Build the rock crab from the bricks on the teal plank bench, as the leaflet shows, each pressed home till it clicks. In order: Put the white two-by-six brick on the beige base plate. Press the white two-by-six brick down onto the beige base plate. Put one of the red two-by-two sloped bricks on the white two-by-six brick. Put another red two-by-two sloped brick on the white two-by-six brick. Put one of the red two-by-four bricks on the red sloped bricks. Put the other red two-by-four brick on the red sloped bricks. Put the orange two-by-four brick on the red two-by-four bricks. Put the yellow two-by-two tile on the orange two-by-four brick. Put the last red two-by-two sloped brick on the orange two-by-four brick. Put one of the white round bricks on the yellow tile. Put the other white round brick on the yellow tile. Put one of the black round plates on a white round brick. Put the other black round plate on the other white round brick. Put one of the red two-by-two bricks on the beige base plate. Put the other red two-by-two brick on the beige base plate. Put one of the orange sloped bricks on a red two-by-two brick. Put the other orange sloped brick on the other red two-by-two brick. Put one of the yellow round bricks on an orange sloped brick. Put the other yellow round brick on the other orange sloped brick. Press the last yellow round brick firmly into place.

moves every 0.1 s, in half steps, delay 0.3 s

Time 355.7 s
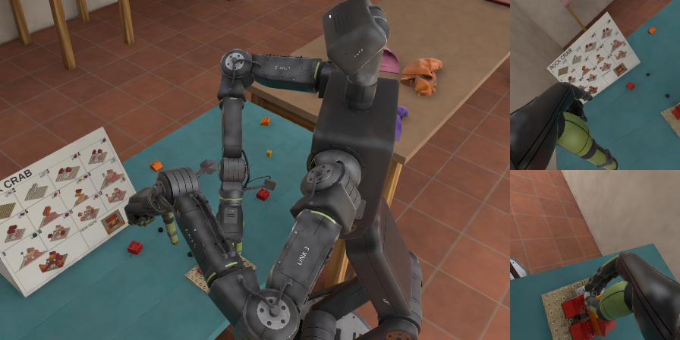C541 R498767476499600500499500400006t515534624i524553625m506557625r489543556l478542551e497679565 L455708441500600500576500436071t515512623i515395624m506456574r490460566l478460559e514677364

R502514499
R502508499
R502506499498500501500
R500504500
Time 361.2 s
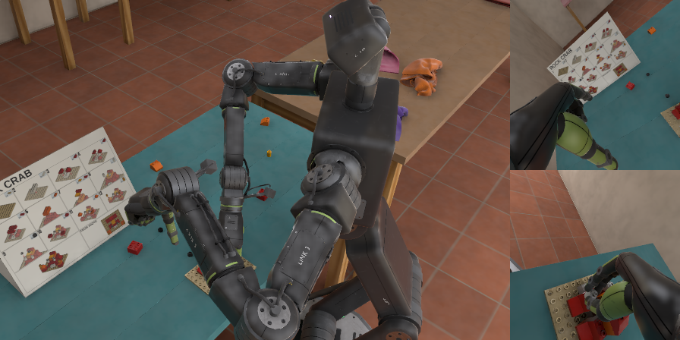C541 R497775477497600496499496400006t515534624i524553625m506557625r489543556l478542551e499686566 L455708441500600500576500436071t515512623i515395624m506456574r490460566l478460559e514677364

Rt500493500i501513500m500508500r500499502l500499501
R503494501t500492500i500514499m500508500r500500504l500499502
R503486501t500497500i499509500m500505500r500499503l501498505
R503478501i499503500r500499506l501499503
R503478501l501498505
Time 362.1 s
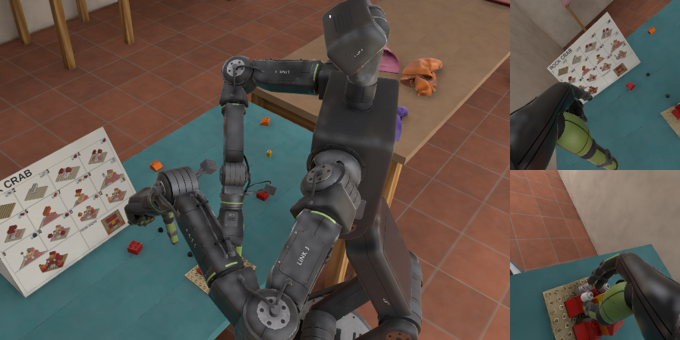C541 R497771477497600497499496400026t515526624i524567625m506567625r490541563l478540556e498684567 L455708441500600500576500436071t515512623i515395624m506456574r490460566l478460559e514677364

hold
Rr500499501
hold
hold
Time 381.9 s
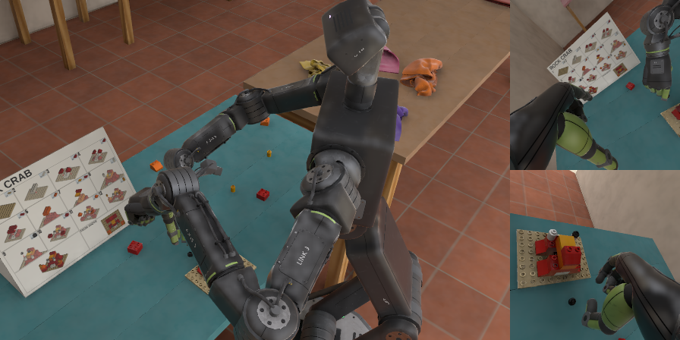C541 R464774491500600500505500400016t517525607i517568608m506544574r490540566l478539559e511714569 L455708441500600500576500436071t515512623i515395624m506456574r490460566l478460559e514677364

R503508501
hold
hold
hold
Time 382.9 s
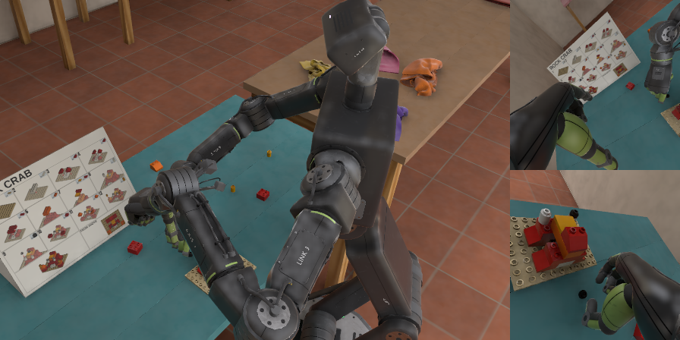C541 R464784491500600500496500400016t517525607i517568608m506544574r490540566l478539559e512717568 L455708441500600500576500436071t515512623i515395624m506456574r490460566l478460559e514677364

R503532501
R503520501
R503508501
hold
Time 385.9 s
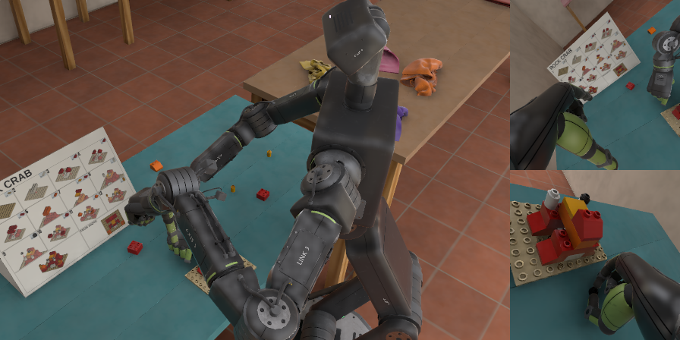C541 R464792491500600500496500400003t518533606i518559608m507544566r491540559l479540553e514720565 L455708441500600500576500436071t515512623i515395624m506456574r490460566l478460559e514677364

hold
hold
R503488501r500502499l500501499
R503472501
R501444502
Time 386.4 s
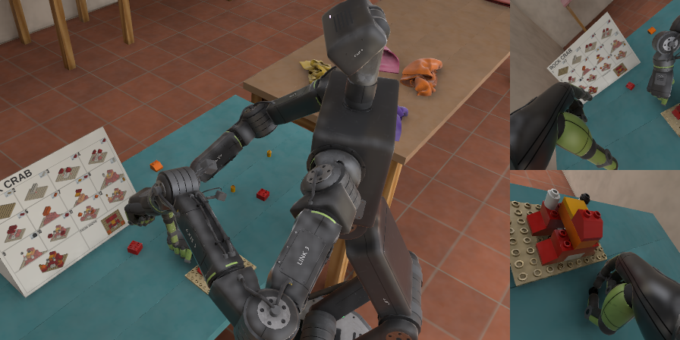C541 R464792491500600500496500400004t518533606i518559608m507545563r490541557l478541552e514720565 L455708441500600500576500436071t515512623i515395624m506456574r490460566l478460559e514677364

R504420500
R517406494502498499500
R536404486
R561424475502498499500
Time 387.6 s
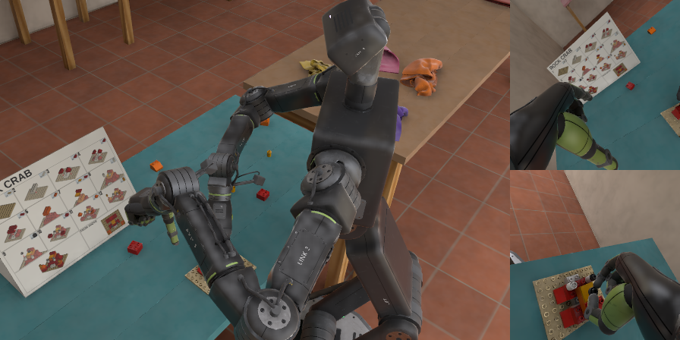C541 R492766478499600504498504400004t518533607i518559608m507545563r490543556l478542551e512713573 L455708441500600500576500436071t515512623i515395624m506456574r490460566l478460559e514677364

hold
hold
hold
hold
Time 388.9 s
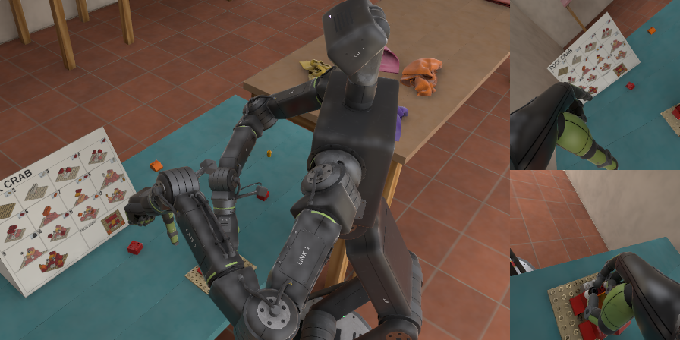C541 R497775476509600503500503400004t518533606i518559608m507545563r490543556l478542551e514718570 L455708441500600500576500436071t515512623i515395624m506456574r490460566l478460559e514677364

R501508502
hold
hold
hold
hold
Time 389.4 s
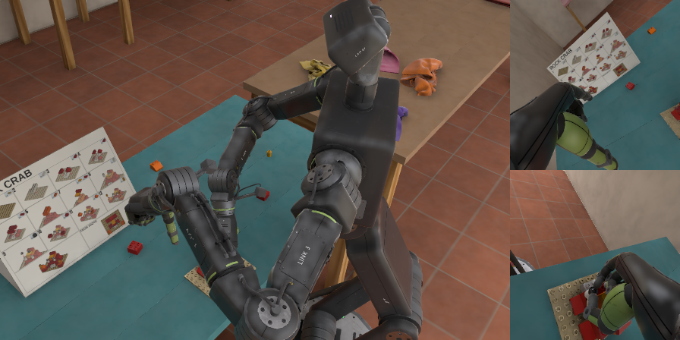C541 R496775476509600503500503400004t519533606i518559608m507545563r490543556l478542551e514718570 L455708441500600500576500436071t515512623i515395624m506456574r490460566l478460559e514677364

R502498504e494492501
R502490504
R503492505
R505498506
R504504503
R502504499
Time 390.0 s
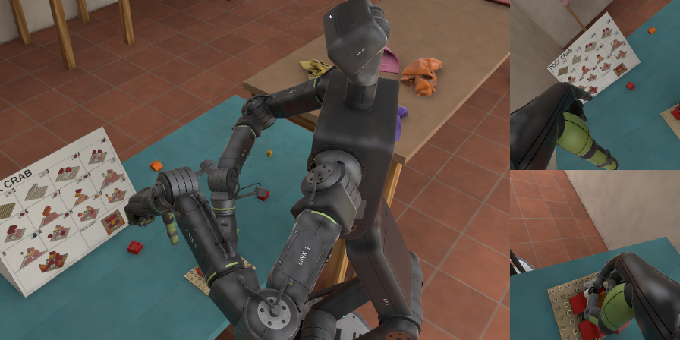C541 R496774476509600503500503400004t518533607i518559608m507545563r490543556l478542551e513717570 L454708441500600500577500436071t515512623i515395624m506456574r490460566l478460559e514678364

R501504497
R499506498
hold
hold
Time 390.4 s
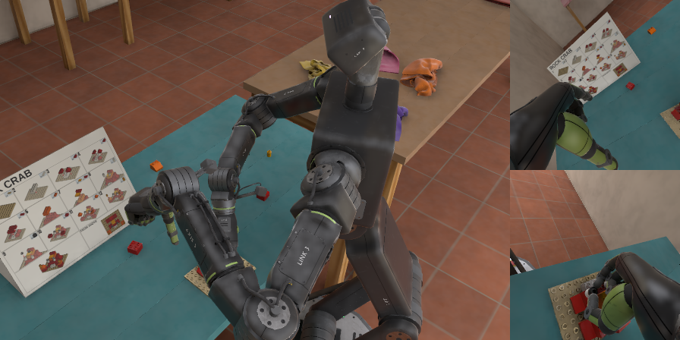C541 R496775476509600503500503400004t518533607i518559608m507545563r490543556l478542551e513717570 L455708441500600500576500436071t515512623i515395624m506456574r490460566l478460559e514678364

hold
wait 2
R503496501
R502488499
R503490501
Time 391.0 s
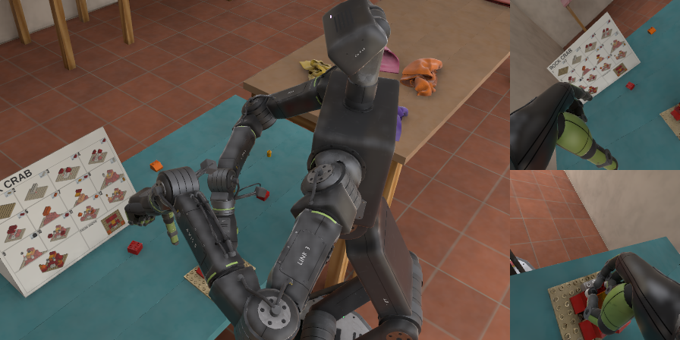C541 R496775476509600503500503400004t518532607i519558607m507545563r490543556l478542551e513717570 L455708441500600500576500436071t515512623i515395624m506456574r490460566l478460559e514678364

R504498503
R504504503
R500506500
R499506498
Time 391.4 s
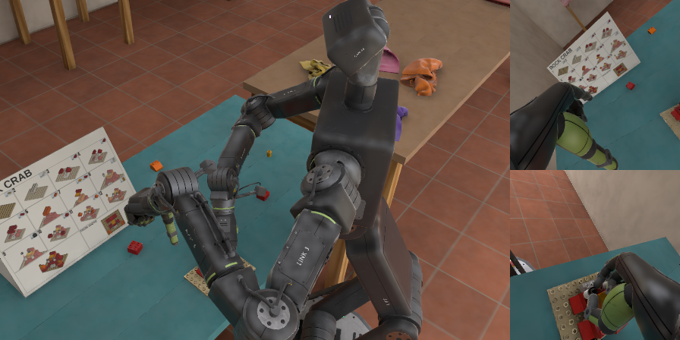C541 R496774476509600503500503400004t518533607i518558608m507545563r490543556l478542551e513717570 L454708441500600500576500436071t515512623i515395624m506456574r490460566l478460559e514678364

R500504500
R502504499
hold
R501504502
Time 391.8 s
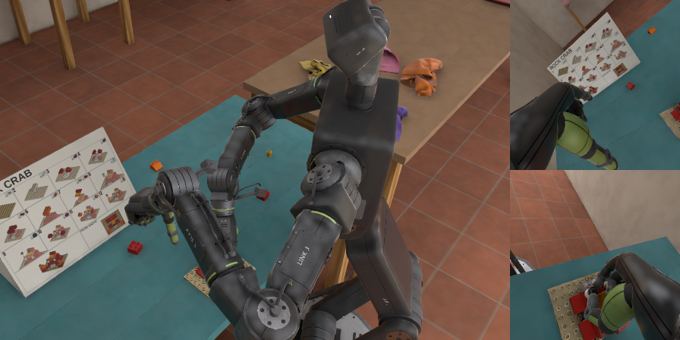C541 R496775476509600503500503400004t518533607i518558608m507545563r490543556l478542551e513717569 L455708441500600500576500436071t515512623i515395624m506456574r490460566l478460559e514678364

hold
hold
hold
hold
R502506504
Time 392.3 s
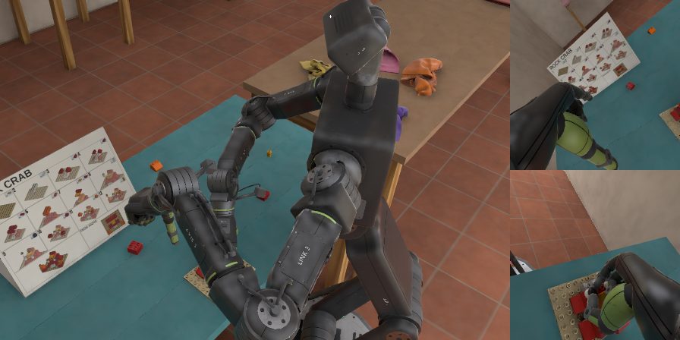C541 R496775475509600503500503400004t518533607i518558608m507545563r490543556l478542551e513718569 L455708441500600500576500436071t515512623i515395624m506456574r490460566l478460559e514678364

R502508504
hold
Rt498504497
hold
hold
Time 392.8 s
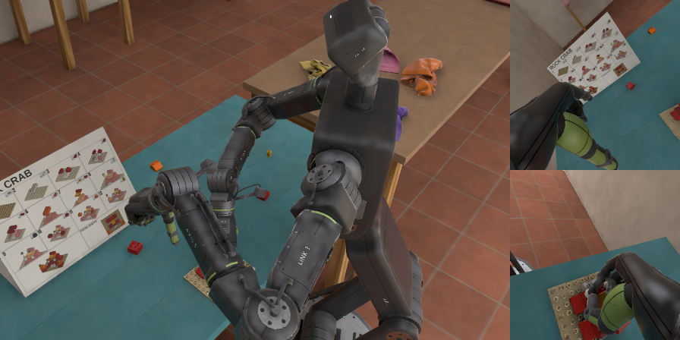C541 R496775475509600503500503400004t518533607i519558607m507545563r490543556l478542551e513718569 L455708441500600500576500436071t515512623i515395624m506456574r490460566l478460559e514678364

hold
hold
hold
hold
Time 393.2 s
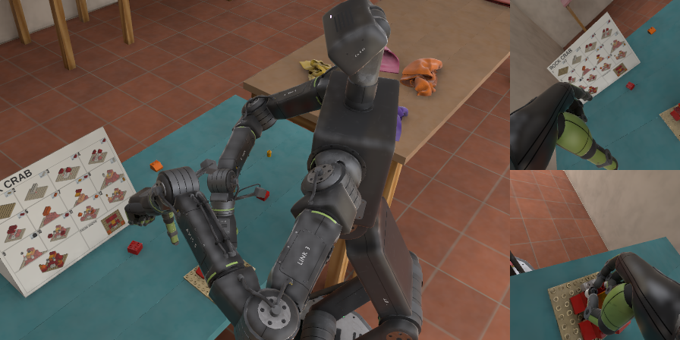C541 R496775475509600503500503400004t518533606i519559607m507545563r490543556l478542551e513718569 L455708441500600500576500436071t515512623i515395624m506456574r490460566l478460559e514678364

hold
R503498501500500500500t499503498i501496499
Rt499501499i500498499
Rt501499500i500500499
R503496501t501497500i500503499
R504480503t501494502i500505500
R503464501t500495501i499507501m500499504r500498504l500498503
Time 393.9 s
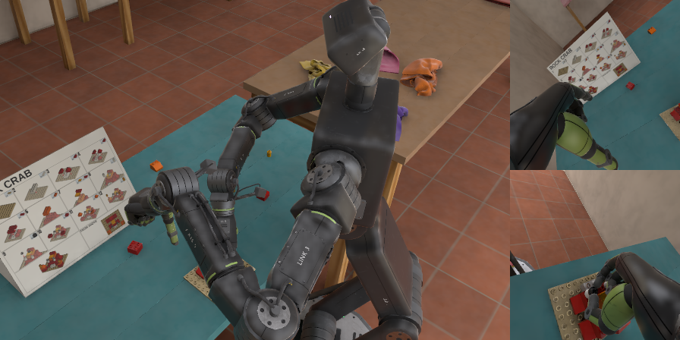C541 R496775475509600503500503400004t517533606i519559608m507545563r490543556l478542551e513718569 L455708441500600500576500436071t515512623i515395624m506456574r490460566l478460559e514678364

R501470497499500503500t499497500m500500506r500499503l500499503
R502484490498500505500m500500506r500498507l501497504
R502492481497500508500m500500506r500500504l501499505
R501496477495500512500i500501500m500499505r500500504l500500503
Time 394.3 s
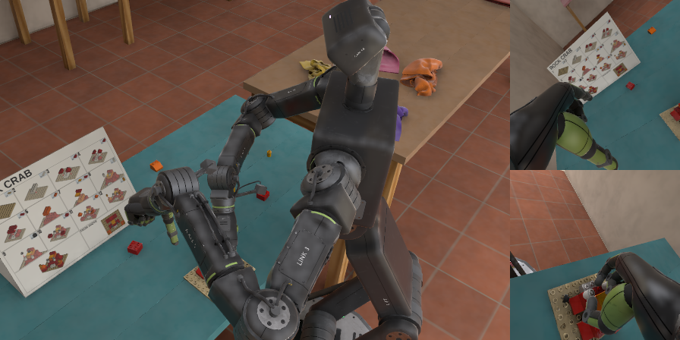C541 R496771475509600503500503400011t518528607i518564607m507545564r490543557l478542551e513716570 L455708441500600500576500436071t515512623i515395624m506456574r490460566l478460559e514678364

R502500481497500511500m500499504r500500502l500500503
R503504489498500505500r500500502
R503510496499500503500l501499502
R503516501r500499502
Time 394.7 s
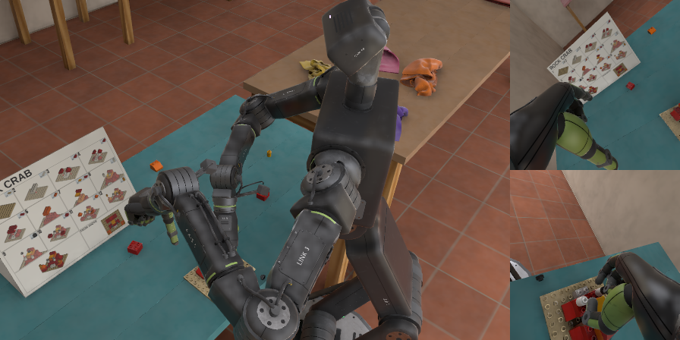C541 R496770471502600500499500400013t517527607i518567608m507544573r490541563l478540557e512717568 L455708441500600500576500436071t515512623i515395624m506456574r490460566l478460559e514678364

R501510502
R501502502
hold
hold
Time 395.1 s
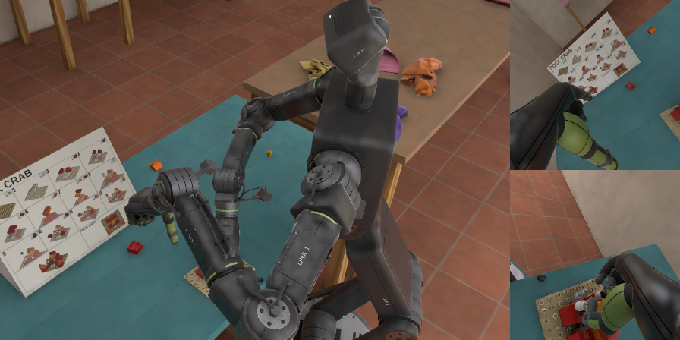C541 R496772470500600500500500400013t517527607i518567608m507543574r490541565l479539559e513718567 L455708441500600500576500436071t515512623i515395624m506456574r490460566l478460559e513678364

R503500501
R502510504
R502516504
R502518504
R503518501
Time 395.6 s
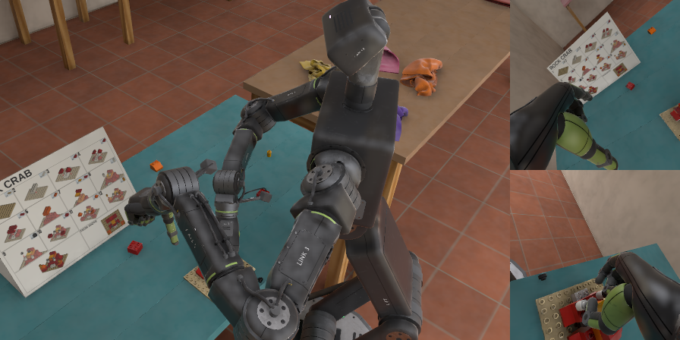C541 R496773470500600500499500400013t517527607i518567608m507543574r490540566l479539559e513719567 L455708441500600500576500436071t515512623i515395624m506456574r490460566l478460559e514678364

R503516501
hold
hold
R503512501
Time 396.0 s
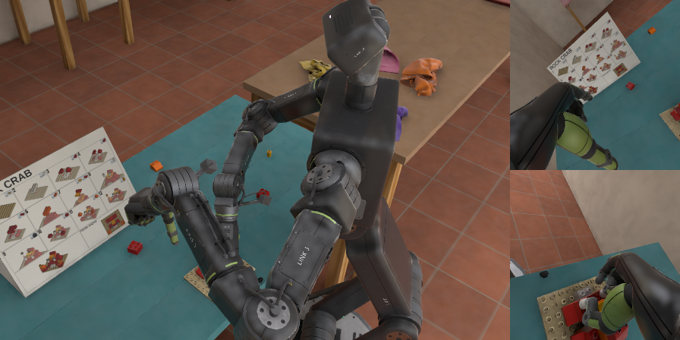C541 R495776470500600500499500400013t517527605i518567608m507543574r490540566l479539559e514720567 L455708441500600500576500436071t515512623i515395624m506456574r490460566l478460559e514678364

Rt500498503
Rt500498504
hold
R503498501500500500500
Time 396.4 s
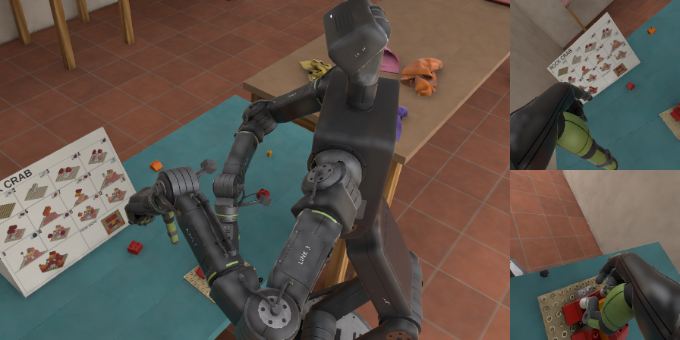C541 R495776470500600500499500400012t517528604i518567608m507543574r490540566l479539559e514720566 L455708441500600500576500436071t515512623i515395624m506456574r490460566l478460559e514678364

Rt500497505
R504500503
R505490504
R503478505
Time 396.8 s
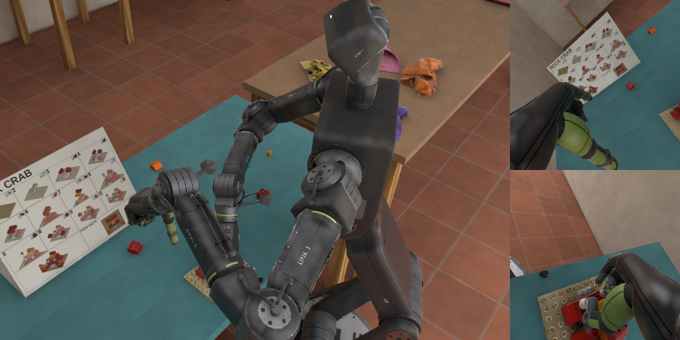C541 R495775470500600501499501400013t518527607i518567608m507543574r490540566l479539559e514720566 L455708441500600500577500436071t515512623i515395624m506456574r490460566l478460559e514678364

R501476502t500500499
R500484500t500501498
R498492501t500502497
R496496500
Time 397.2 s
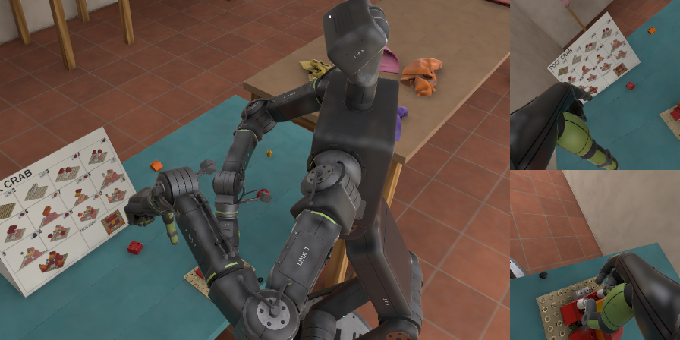C541 R495773470500600501499501400015t517525609i518567608m507543574r490540566l479539559e513719567 L455708441500600500576500436071t515512623i515395624m506456574r490460566l478460559e513678364

hold
R500502500
R501510502
R503516501
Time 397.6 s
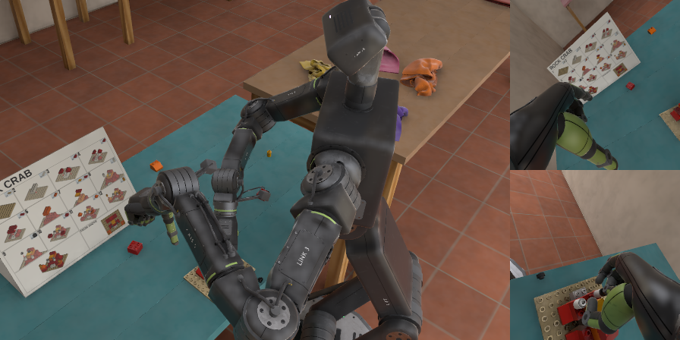C541 R494772470500600501499501400013t517527606i518567608m507543574r490540566l479539559e513718567 L455708441500600500576500436071t515512623i515395624m506456574r490460566l478460559e513678364

R503512501
hold
hold
hold
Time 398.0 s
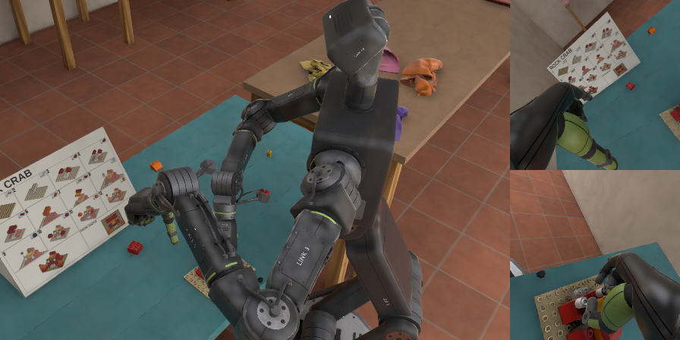C541 R494774470500600501499501400013t517527606i518567608m507543574r490540566l479539559e514720566 L455708441500600500576500436071t515512623i515395624m506456574r490460566l478460559e514678364

R501500502
R502508504
R504516503
R504518503
R502520504
R502516504
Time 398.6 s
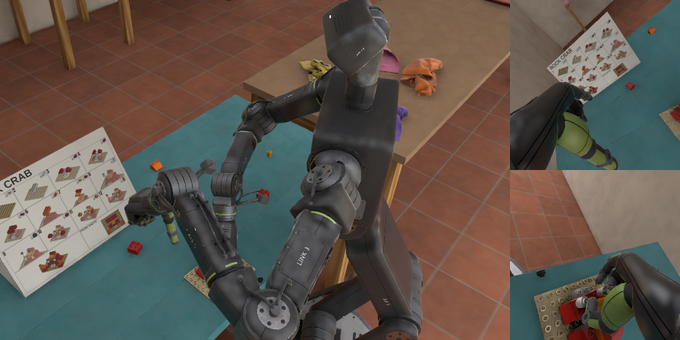C541 R494775470500600500499500400013t517527606i518567608m507543574r490540566l479539559e514720566 L455708441500600500576500436071t515512623i515395624m506456574r490460566l478460559e514678364

R503512501t500499504
R503510501
hold
Rt499498504
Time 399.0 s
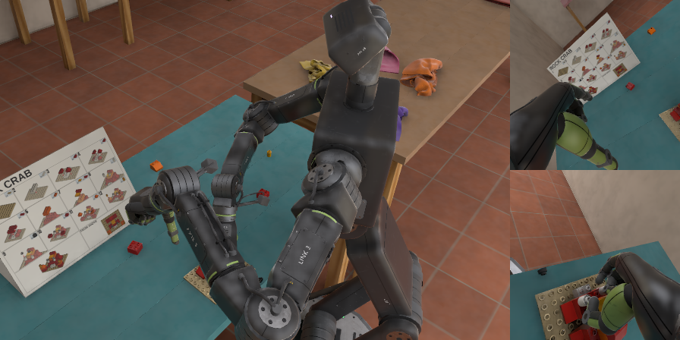C541 R494776471500600500499500400012t517528603i518567608m507543574r490540566l479539559e514720566 L455708442500600500576500436071t515512623i515395624m506456574r490460566l478460559e514678364

hold
Rt499498505
hold
Rt499497505
Rt499497505
R501498502
hold
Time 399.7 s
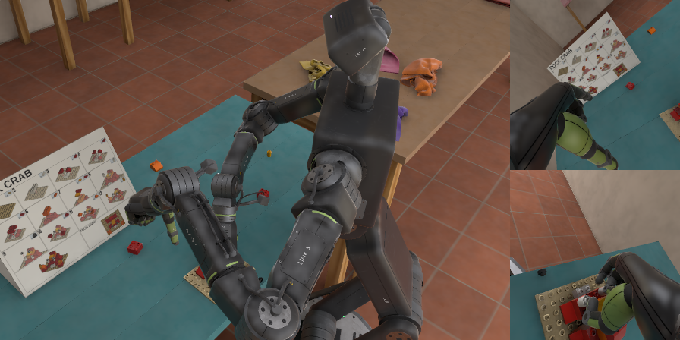C541 R494776470500600501499501400013t517528605i518567608m507543574r490540566l479539559e514720566 L455708441500600500576500436071t515512623i515395624m506456574r490460566l478460559e514678364

R501496502
R504484503
R504476507
R504480512t500501498
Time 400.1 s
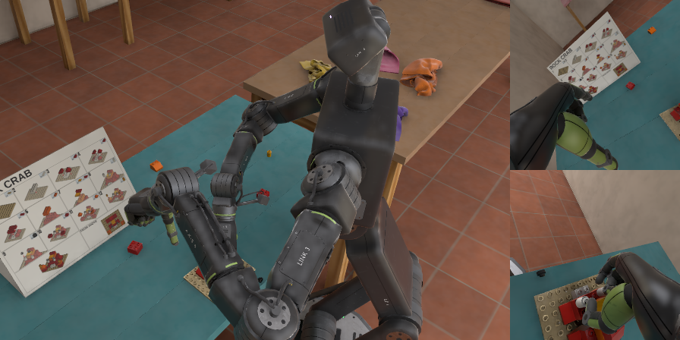C541 R494775470500600501499501400014t517526609i518567608m507543574r490540566l479539559e514720566 L454708441500600500577500436071t515512623i515395624m506456574r490460566l478460559e513678364

R507490521t501502497
R509494534t501502497
R509498538
R508502528
